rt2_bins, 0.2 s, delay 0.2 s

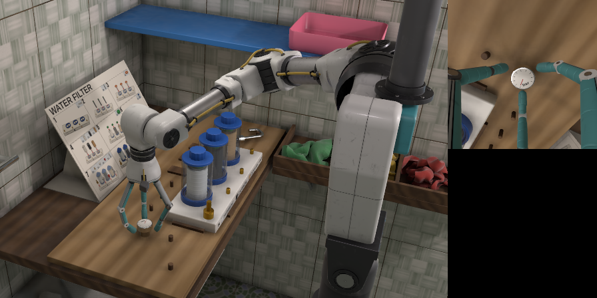R 524 -144 831, 0 0 -100, 100 0 0, 53, tips 0 -32 199, 28 16 200, -28 17 200. Base. Camera -25 841 1702, 29 -82 -50, -93 -36 5

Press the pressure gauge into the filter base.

0 128 128 128 128 128 128 192 128 131 128 126 126 128 130 127 128 128 128 128
